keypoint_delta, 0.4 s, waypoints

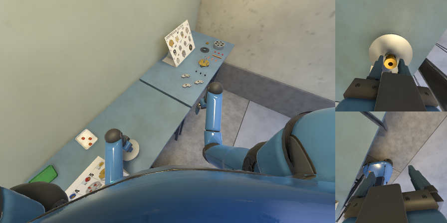R 246 716 424, 0 100 0, 99 0 17, 94. L -254 788 195, 1 100 0, 89 -1 -45, 43. Base. Camera 895, 0 86 51, 100 0 0

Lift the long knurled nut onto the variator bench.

L500500500480500510521500489 B500500500
